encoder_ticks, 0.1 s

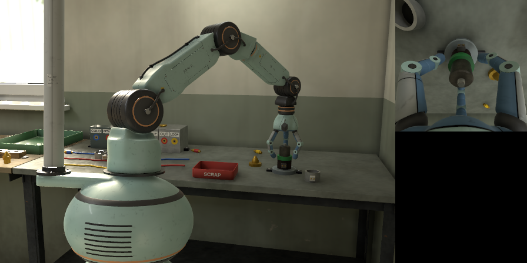R joints 43 47 71 6 57 -101, 443 -424 71, 0 0 -100, 57 82 0, 70, tips 0 -43 147, 38 22 147, -37 22 147. Torso joints 285. Base. Camera -1098 -354 422, 97 16 -17, 17 -99 0
2536,2581,2857,2116,2693,899,70,0,-43,147,38,22,147,-37,22,147,285,0,0,2048

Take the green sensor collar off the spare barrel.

2536,2586,2858,2116,2688,899,48,0,-30,147,27,15,147,-27,15,147,285,0,0,2048
